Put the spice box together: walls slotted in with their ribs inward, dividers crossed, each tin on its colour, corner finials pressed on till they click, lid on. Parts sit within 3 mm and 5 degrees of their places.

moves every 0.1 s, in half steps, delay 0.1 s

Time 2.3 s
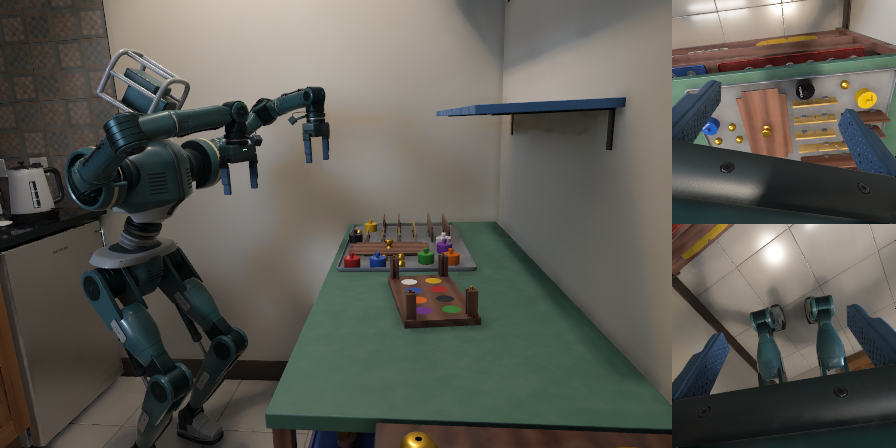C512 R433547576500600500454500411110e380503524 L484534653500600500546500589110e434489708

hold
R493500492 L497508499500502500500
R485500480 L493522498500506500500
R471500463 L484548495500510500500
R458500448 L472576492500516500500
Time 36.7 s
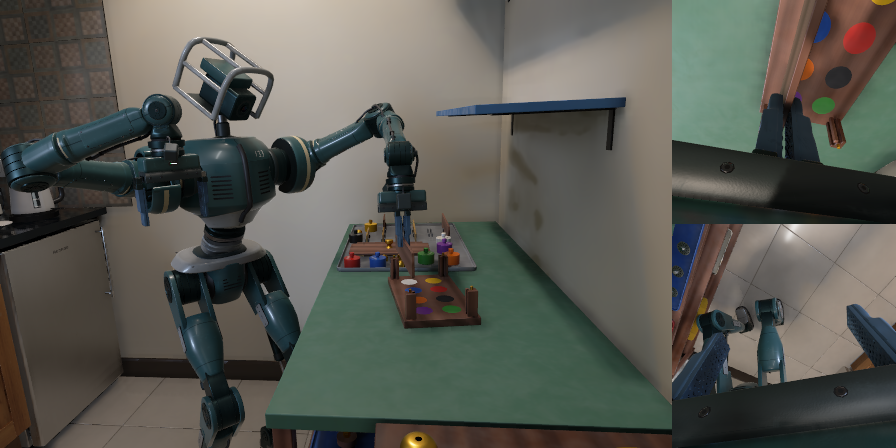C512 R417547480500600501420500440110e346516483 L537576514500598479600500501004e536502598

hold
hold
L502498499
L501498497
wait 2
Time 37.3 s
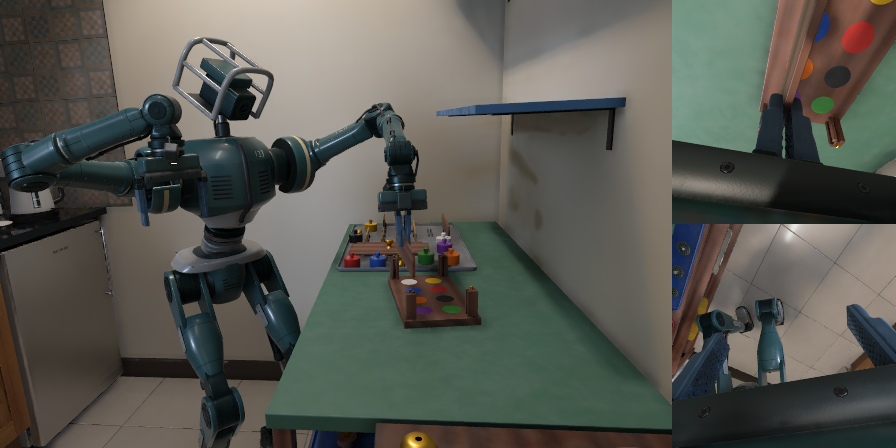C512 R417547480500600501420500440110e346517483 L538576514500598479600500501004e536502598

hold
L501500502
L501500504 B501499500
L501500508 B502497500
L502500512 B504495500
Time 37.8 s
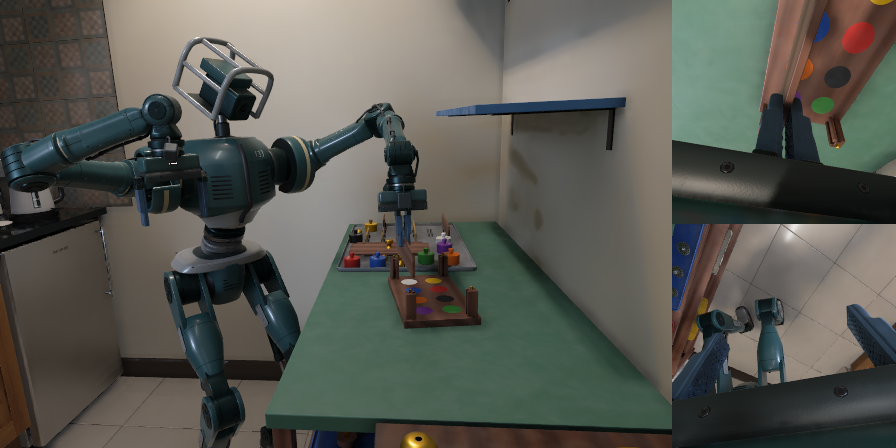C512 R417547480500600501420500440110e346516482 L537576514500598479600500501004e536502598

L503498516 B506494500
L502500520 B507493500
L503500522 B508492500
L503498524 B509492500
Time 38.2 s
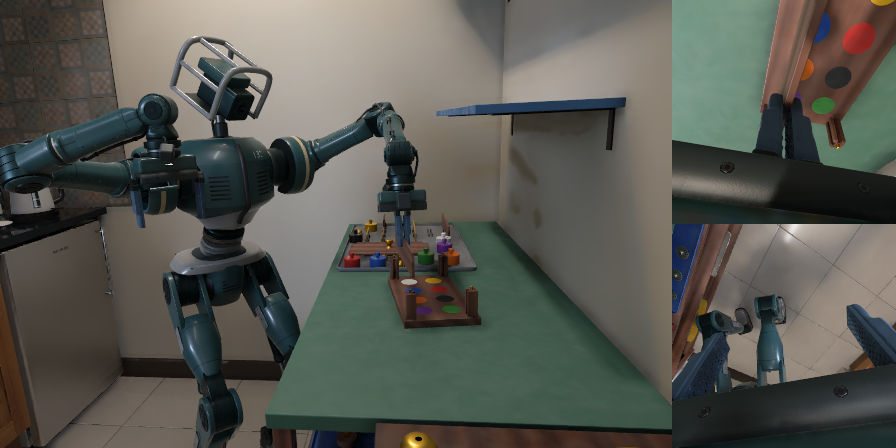C512 R417547475500600501420500440110e345517478 L537576514500598479600500501004e536501598

L504500526 B510491500
L503502530 B510490500
L503500530 B510489500
L503498530 B511489500
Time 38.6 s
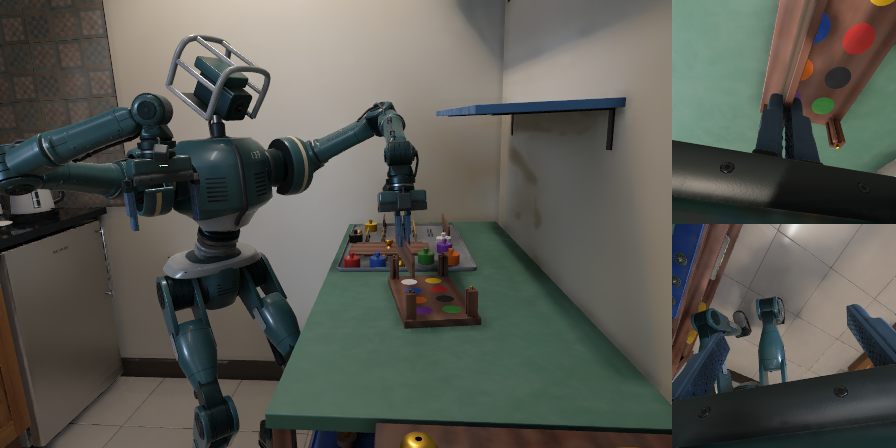C512 R416547469500600501420500440110e345517472 L537576514500598479600500501004e537501598

L503500530 B511489500
L503500530 B511489500
L503500530 B511490500
L505500528 B510490500
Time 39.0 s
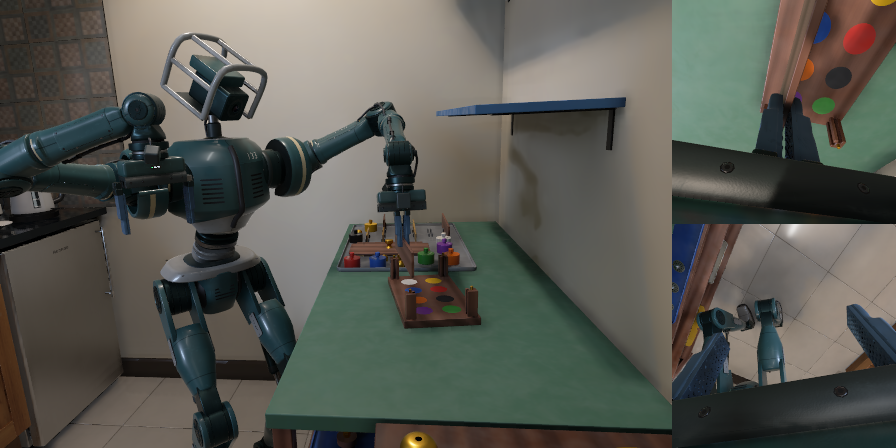C512 R415547462500600501420500440110e344517465 L537575514500598479600500501004e537501598

L504500526 B509491499
L502500525 B509492499
L503500522 B508493500
L504500518 B506493500
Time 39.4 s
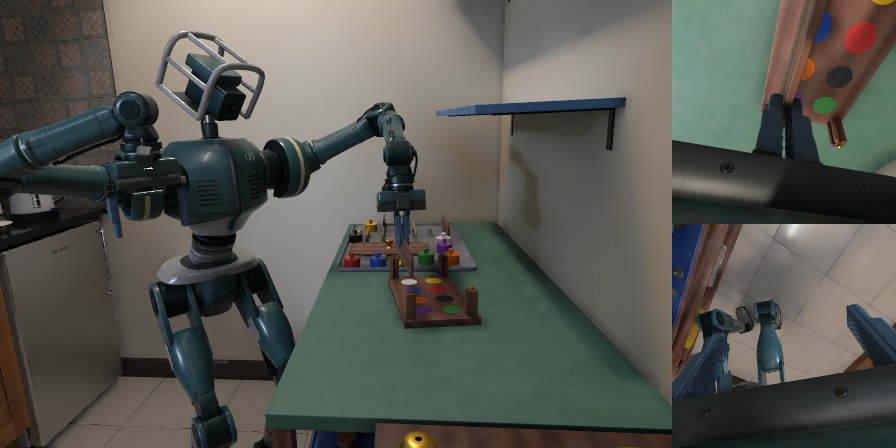C512 R414547457500600501420500440110e343517459 L537576514500598479600500501004e537502598

L500498515 B505494500
L501498510 B504496500
L502500506 B503498500
hold
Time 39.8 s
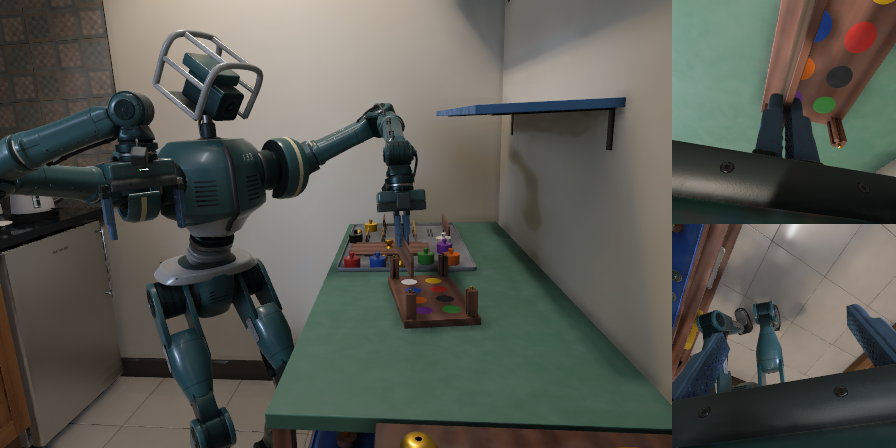C512 R414547454500600501420500440110e343517457 L537576513500598479600500501004e536502598

hold
hold
L497510503
L493522504
L493528504
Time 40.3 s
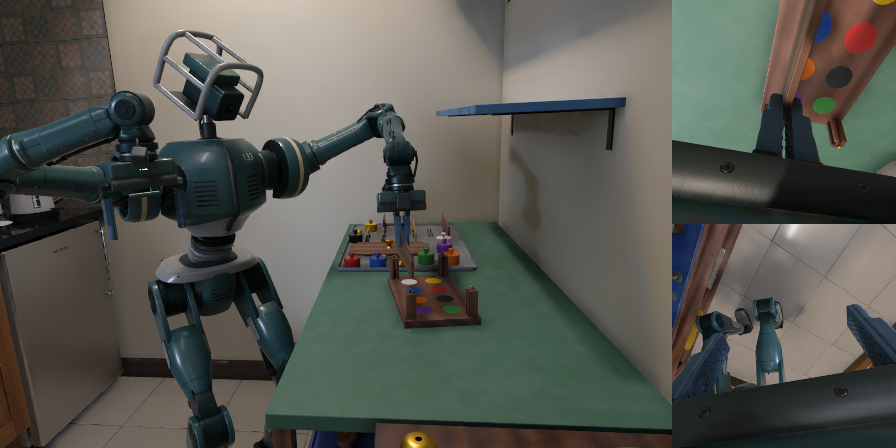C512 R414547454500600501420500440110e343517457 L537577514500598479600500501004e537503598

L495526504
L497524503
L499522503
L500522500
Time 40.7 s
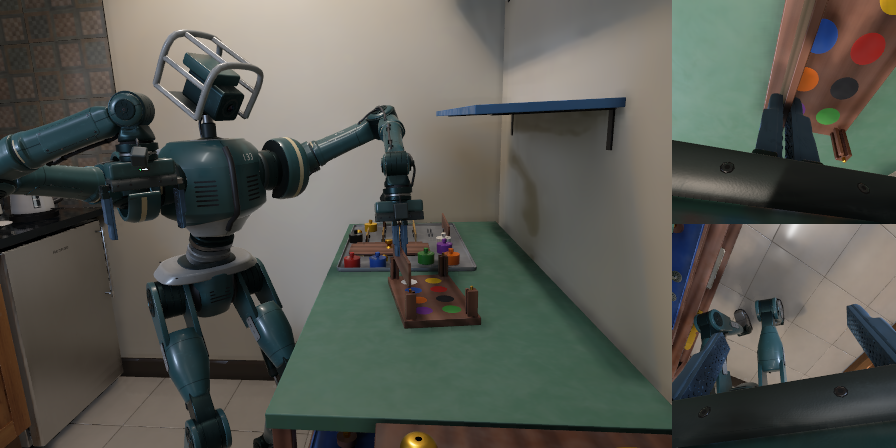C512 R414547454500600501420500440110e343516457 L536583515500598479600500501004e537504597

L500526500
L501534502
L501540502
L501542502
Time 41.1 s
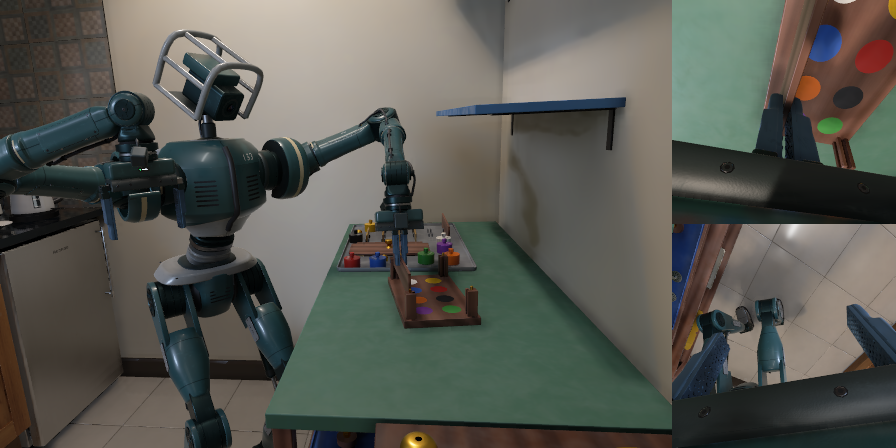C512 R414547454500600501420500440110e343516457 L536589515500598479600500501004e538507595

L499540503
L499530504e499500484
L501518504e496490487
L501508502
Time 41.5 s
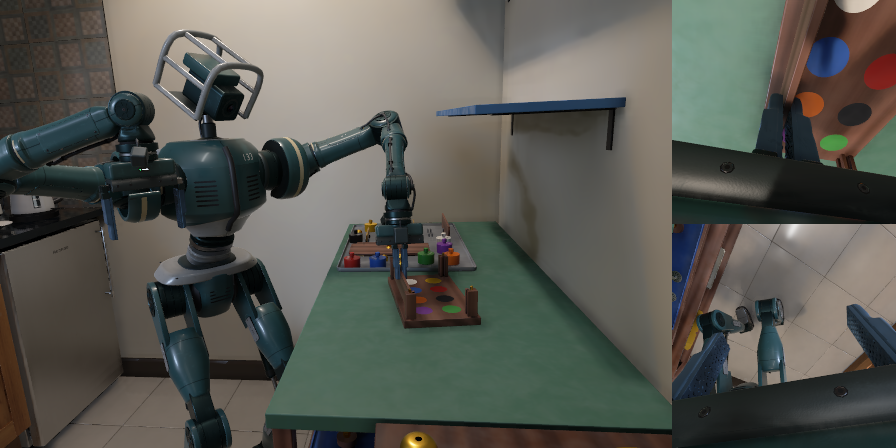C512 R414547454500600501420500440110e343516457 L536597515500598479600500501004e538507592

L501502502500500500500
hold
hold
L500500500
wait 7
L500500500500500500510
hold
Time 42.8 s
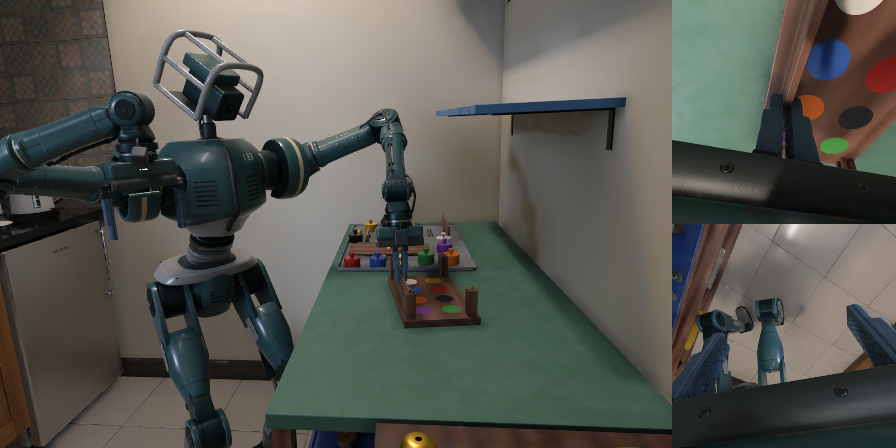C512 R414547454500600501420500440110e343516457 L536597515500598479600500501004e538507592

hold
hold
hold
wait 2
Le494488489
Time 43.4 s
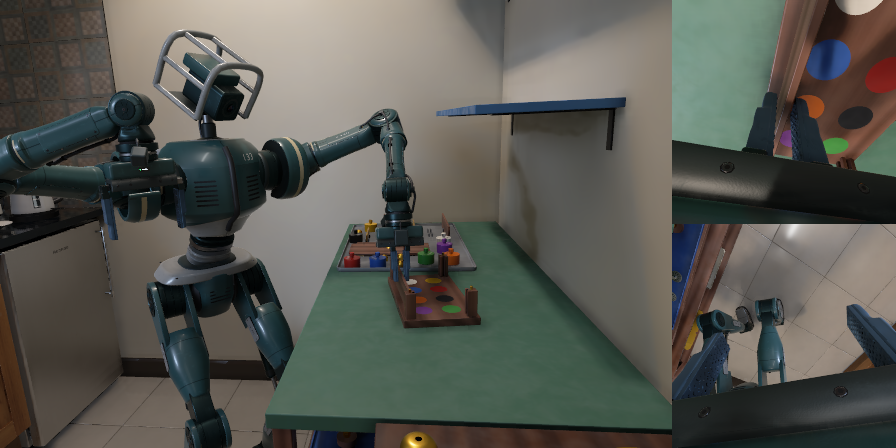C512 R414547454500600501420500440110e343516457 L536597515500598479600500501014e538507592

Le488474483
Le489474485
hold
hold
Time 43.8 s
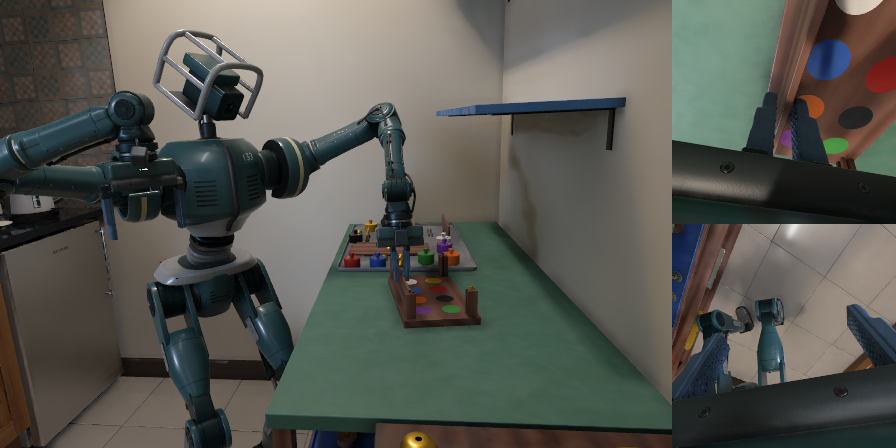C512 R414547454500600501420500440110e343516457 L536597515500598479600500501014e536502589

hold
L500484500
L501468502
L504454511500494500500
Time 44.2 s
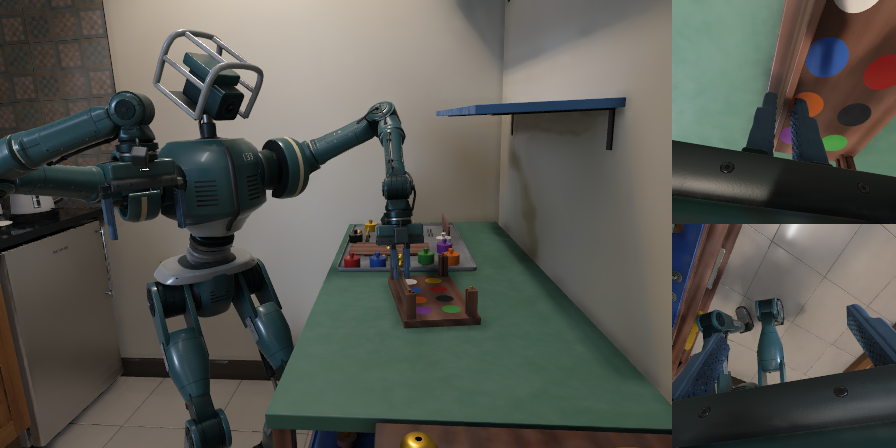C512 R414547454500600501420500440110e343516457 L536594515500598479600500501014e536501591

L512450525500486500500
L526468555498470501500
L538490580498454501503
L545502595497446499500
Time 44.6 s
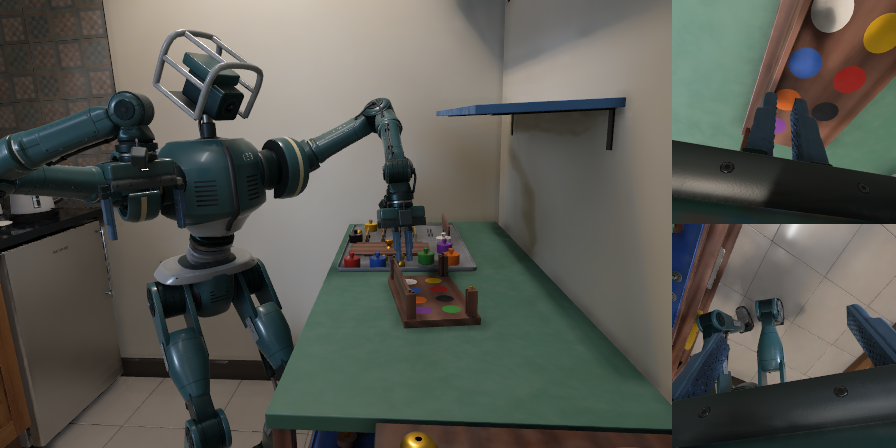C512 R414547454500600501420500440110e343516457 L541587526505597478597500523016e534499605

L546504601497444499500e483514598
L545504603497444499500e479522599
L546502605499442498500e474528596
L546504605499442498500e467516582
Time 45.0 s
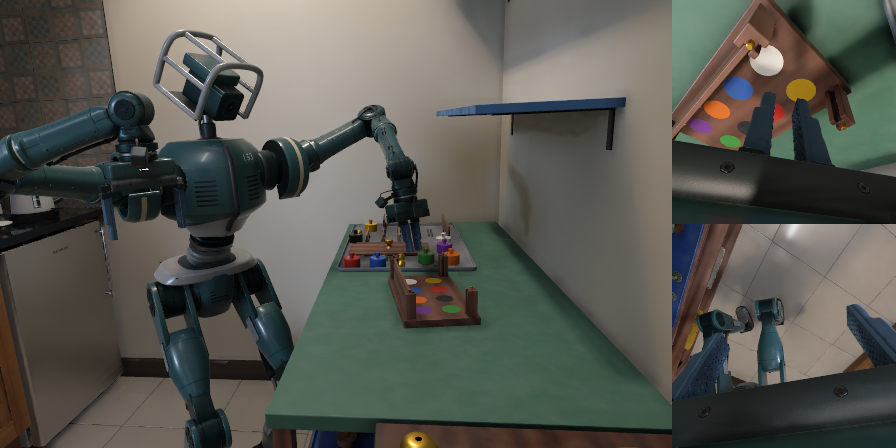C512 R414547454500600501420500440110e343516457 L551587549515597480579500562017e529504627

L548504604499440498500e459486561
L548502606499442496500e453460538
L549500610501442496503e453452525
L549500608501442496500e461458516
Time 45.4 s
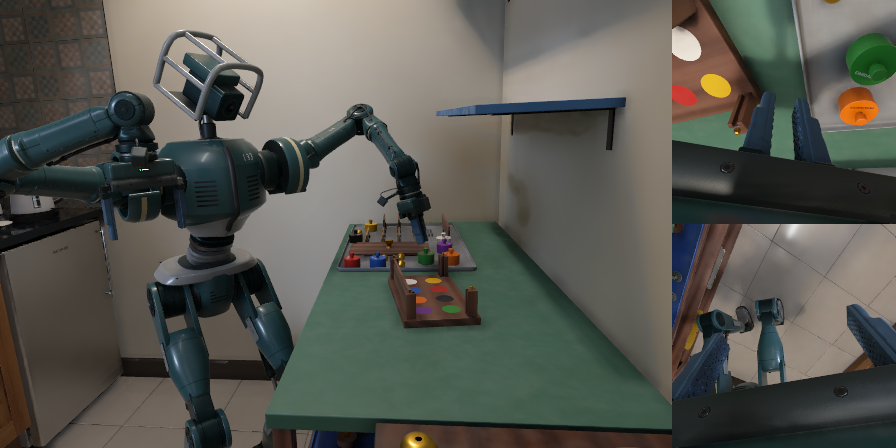C512 R414547454500600501420500440110e343517457 L561588572524596487544501590018e520498638

L548502606501442496500e468464510
L546502607501442497500
L544500608501442497500
L544502608501442496500
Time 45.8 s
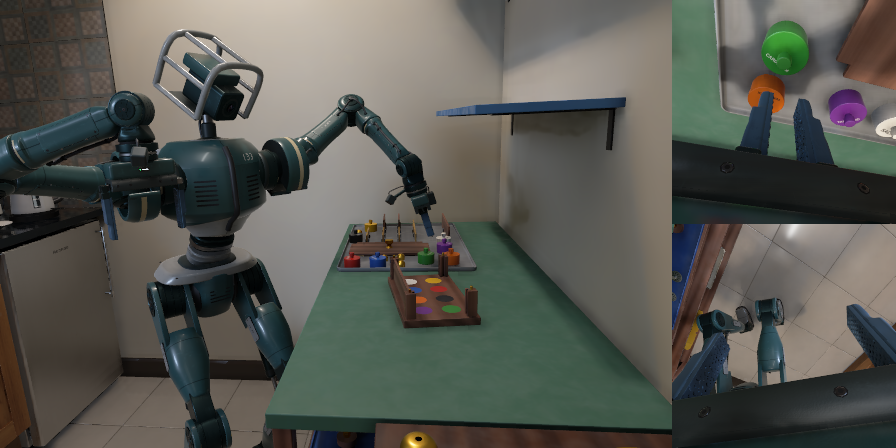C512 R414547454500600501420500440110e343516457 L572588596529596500500500600020e513492640

L544502608501442496500
L544502608503442497500
L543502608503442497500
L540502607503442497500
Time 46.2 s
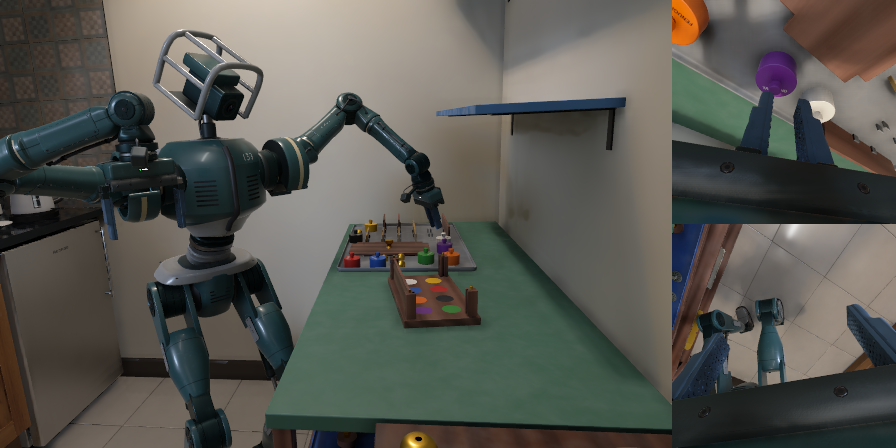C512 R414547454500600501420500440110e343516457 L581589620529595514456500590020e513492641

L542502606503444497500e515514495
L542502606503444497500e520520496
L539502605503442497500e525532498
L539502605503442497500e527540498
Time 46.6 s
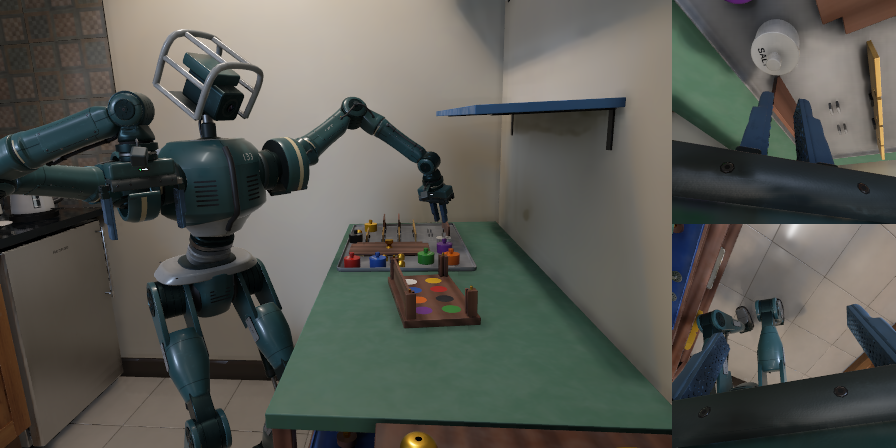C512 R414547454500600501420500440110e343516457 L590589644521594527422500562020e517497640

L539502605503444497500
L538500601504444499500
L536500594504448499500
L527502571504462499500
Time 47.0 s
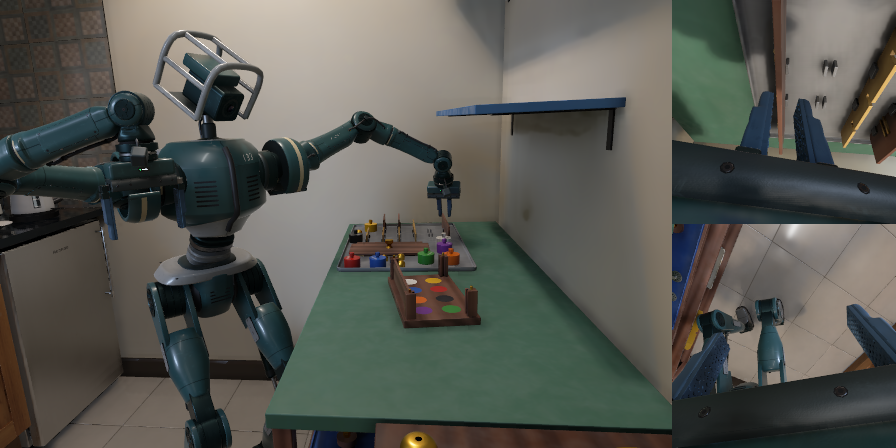C512 R414547454500600501420500440110e343517457 L599590666508593535403500524020e525512640

L514502546504476499500
L507500521502488499500
hold
hold
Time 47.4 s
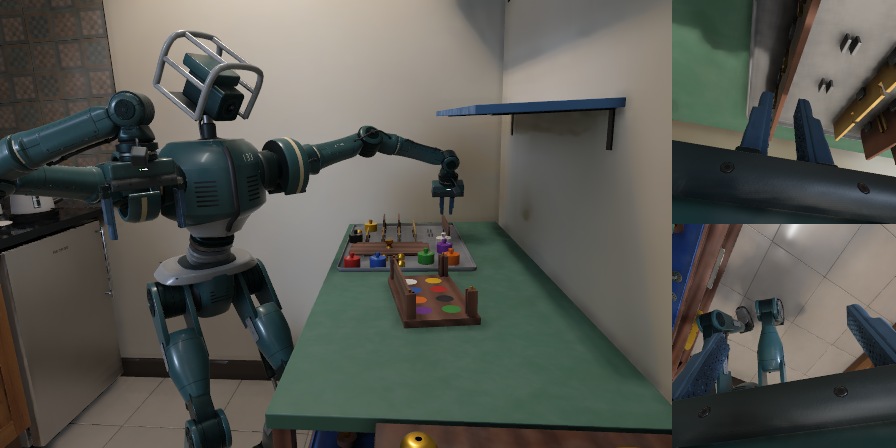C512 R414547454500600501420500440110e343517457 L601590672504593537401500512020e527519639

hold
hold
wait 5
Le496506508
Le493512513
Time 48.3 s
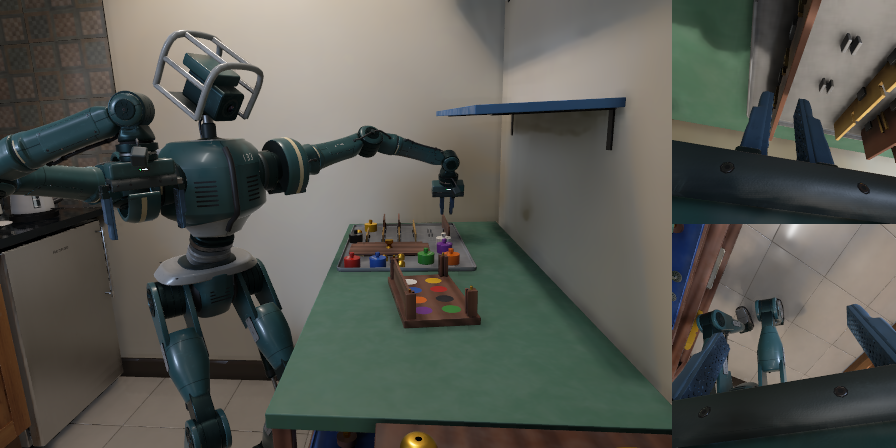C512 R414547454500600501420500440110e343516457 L601590672505593537401500513020e527519640

L499502498e494518514
Le493514511
Le495514510
hold
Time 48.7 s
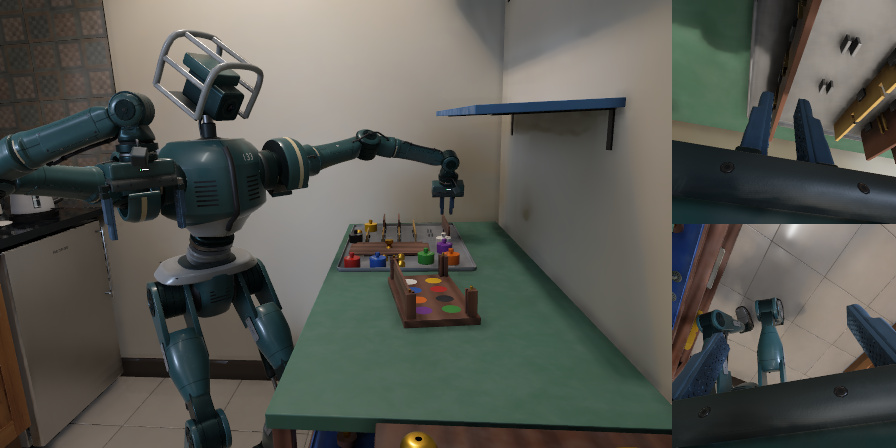C512 R414547454500600501420500440110e343516457 L601590672505593537401500513020e526523643

Le494516508
hold
Le498516507
L500500500
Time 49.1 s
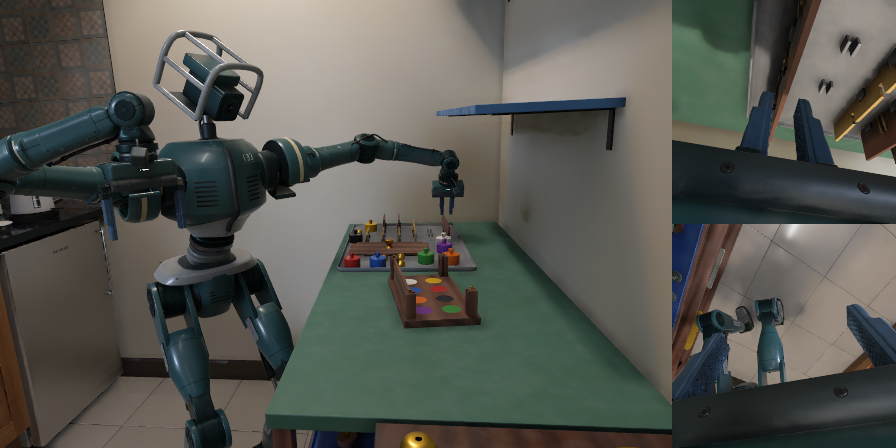C512 R414547454500600501420500440110e343516457 L601590672505593537401500513020e525526644

Le499514504
hold
Le497512505
hold
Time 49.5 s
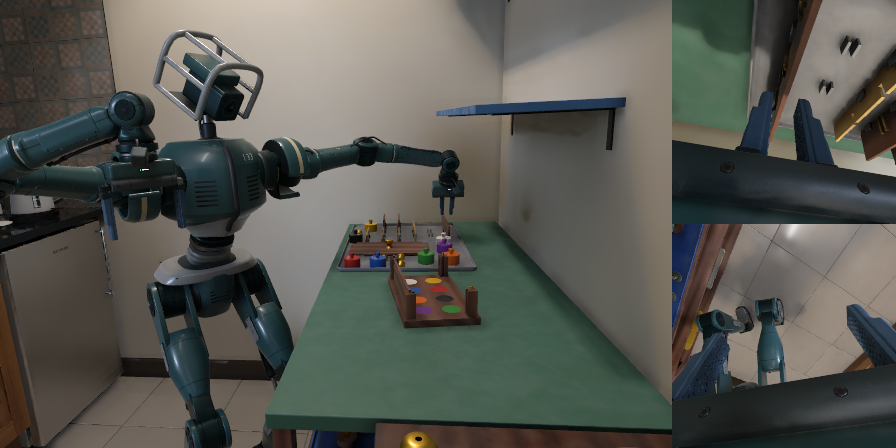C512 R414547454500600501420500440110e343517457 L601590672505593537401500513020e524528645

Le499512504
L500500500
Re502500499 Le499514503
hold
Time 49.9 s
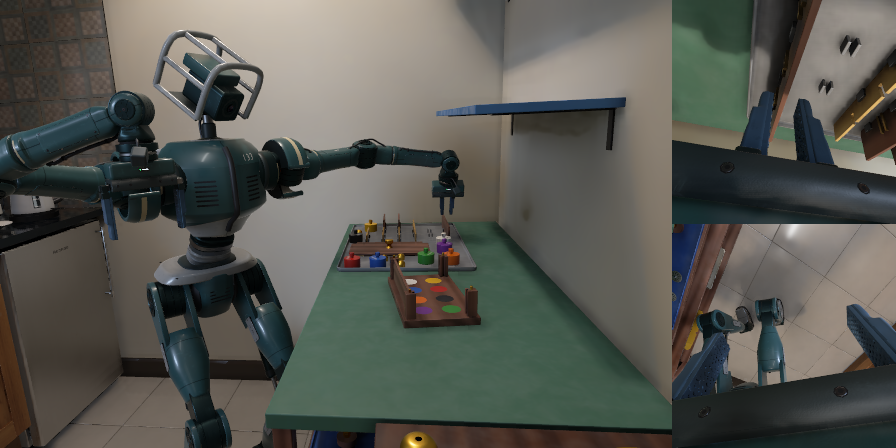C512 R414547454500600501420500440110e343517457 L601590672505593537401500513020e524531645

Le501510502
L500498500
hold
hold
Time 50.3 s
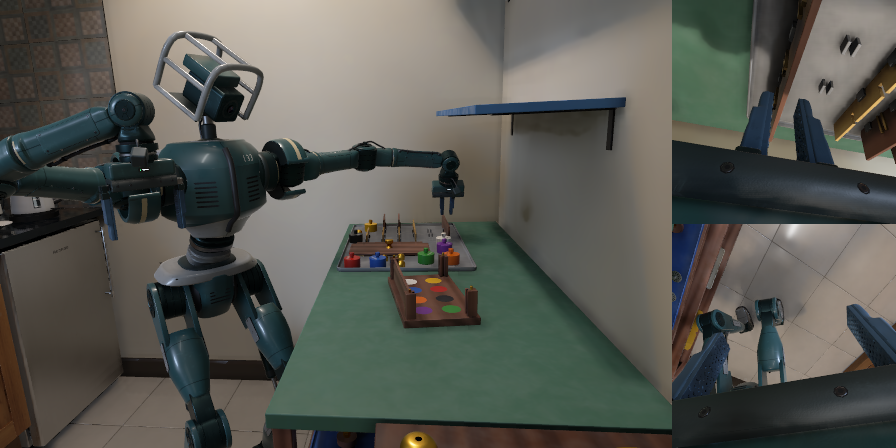C512 R414547454500600501420500440110e343517457 L601590672505593537401500513020e524532646

hold
L499512503
L497522503
L497532503
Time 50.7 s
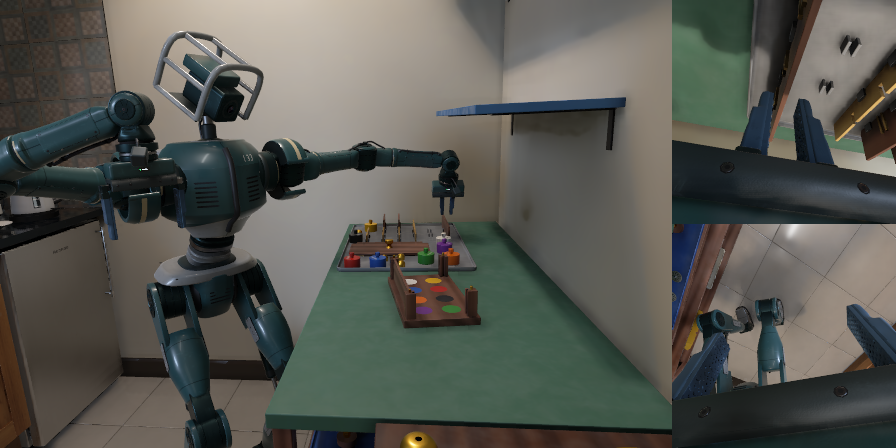C512 R414547454500600501420500440110e343517457 L601592672505593537401500513020e524532646

L499538503
L501534502
L500526500
L498512501499500498500
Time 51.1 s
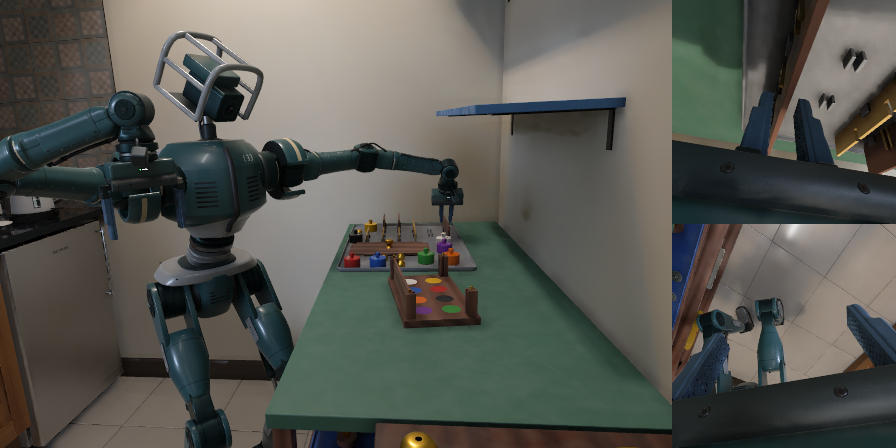C512 R414547454500600501420500440110e343517457 L601599673505593537401500513020e525533644

hold
hold
L502500499500500500479
hold
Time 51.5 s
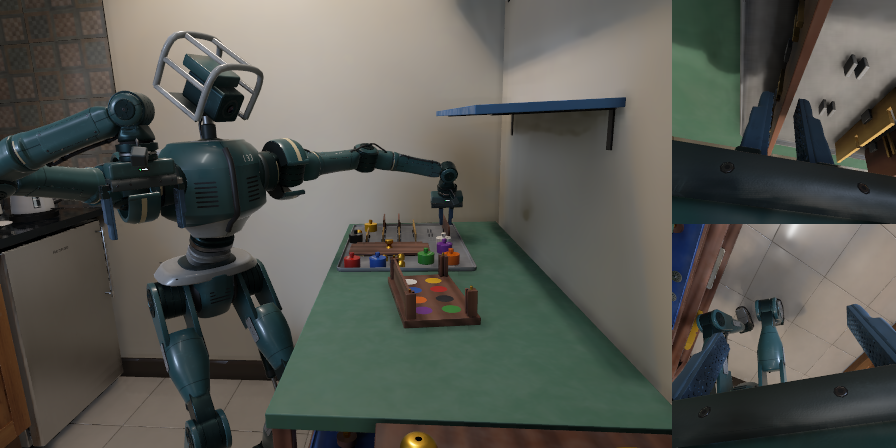C512 R414547454500600501420500440110e343517457 L600600673505593537401501513020e525533645

hold
hold
hold
hold
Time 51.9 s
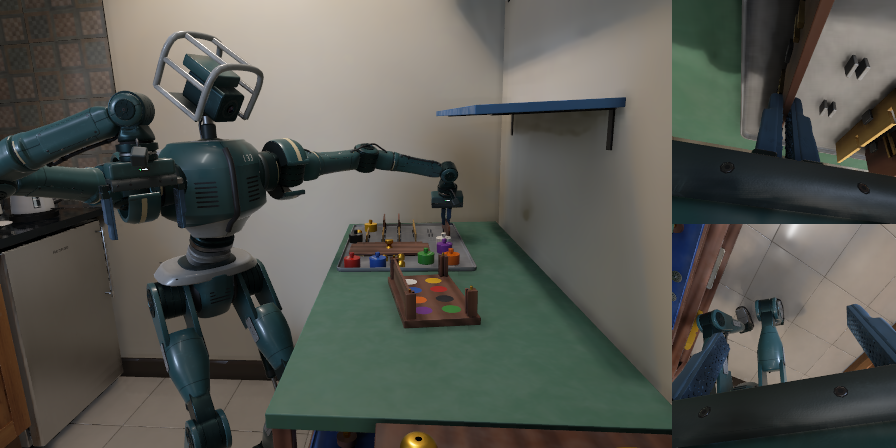C512 R414547454500600501420500440110e343517457 L600600673505593537401501512004e525533645

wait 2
L500484500
L499464498
L498444492500504500500
L496432480501510502500
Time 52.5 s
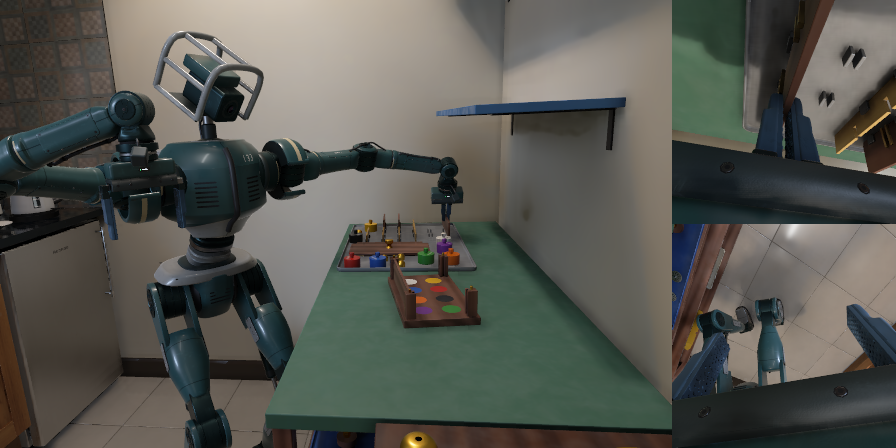C512 R414547454500600501420500440110e343517457 L600593672506593537401501514004e523532647

L491448452501526502500
L489476424500542500500
L487490406500552500500
L485494398499556503500
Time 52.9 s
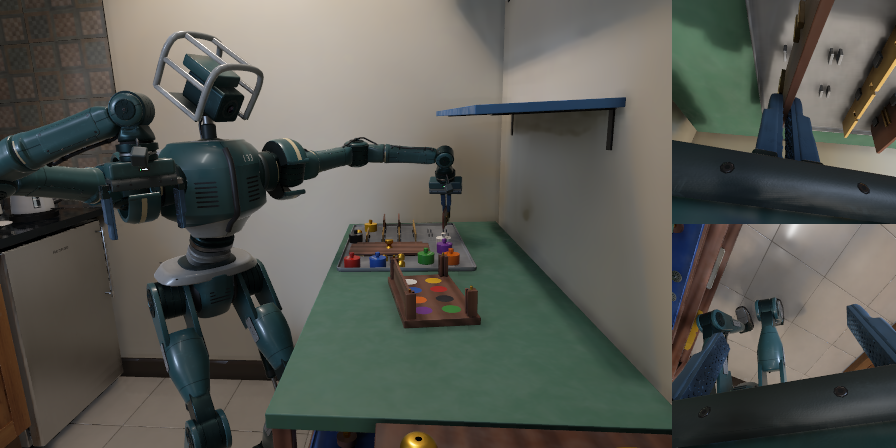C512 R414547454500600501420500440110e343517457 L598585657516593534409500541004e516528653

L483496394499558503500e480500517
L483494394498558501500
L483494392498560501500
L483494392501560502500
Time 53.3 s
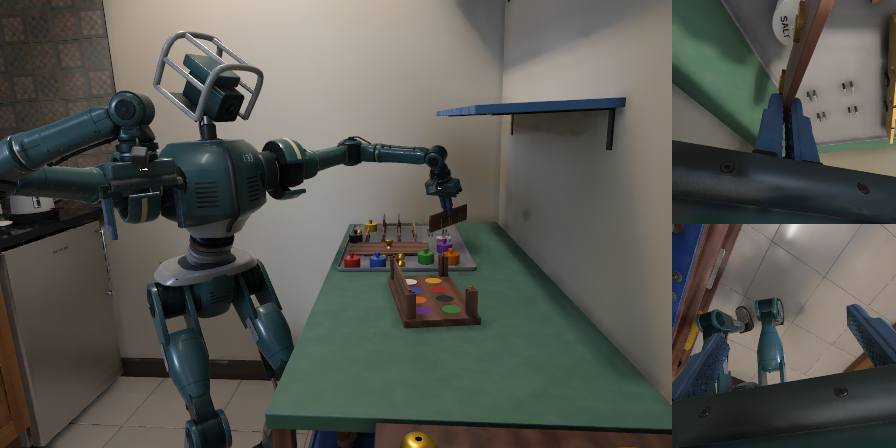C512 R414547454500600501420500440110e343517457 L594583633529593524437500577004e513528656

L483494392501558502500
L480494391498558501500
L480494391498558501500
L480492391500558500500
